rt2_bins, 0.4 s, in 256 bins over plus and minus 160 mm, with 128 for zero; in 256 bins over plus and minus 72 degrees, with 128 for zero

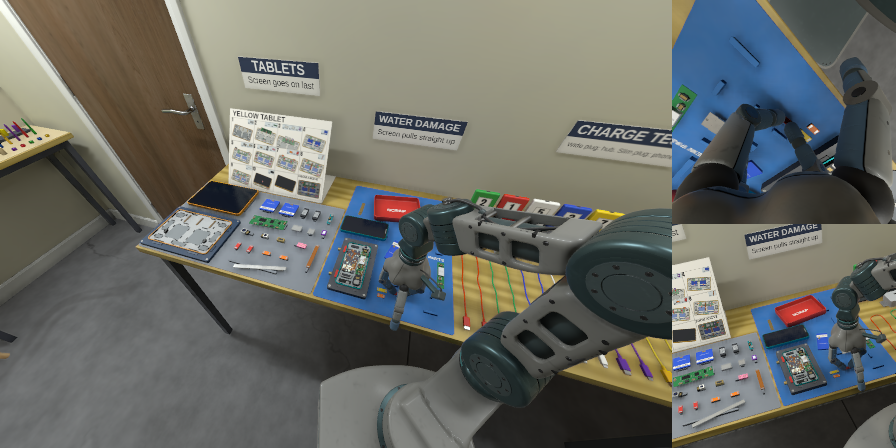R 354 -22 19, 0 0 -100, 31 95 0, 6, tips 0 -11 157, 98 0 155, 0 14 158, -98 0 156. Base. Camera 21 161 633, 70 -2 -72, -3 -100 0

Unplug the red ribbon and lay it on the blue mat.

0 128 128 129 128 128 128 249 128 109 138 144 128 118 128 151 143 111 128 118 128 128 128
